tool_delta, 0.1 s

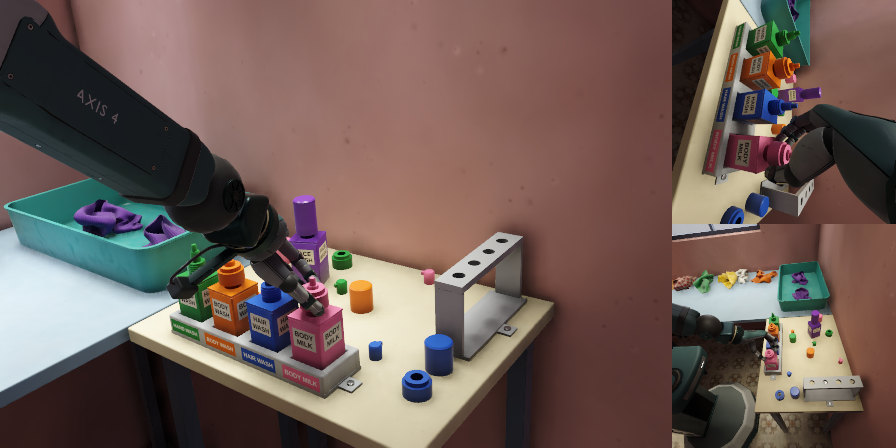R -57 353 689, 54 84 9, -16 0 99, 39, tips 14 20 124, 24 74 126, 6 74 126. Base. Camera 1269, -3 35 93, 100 7 0

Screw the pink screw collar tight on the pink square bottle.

R500500500501502501490t501505500i500494500m500494500 B500500500
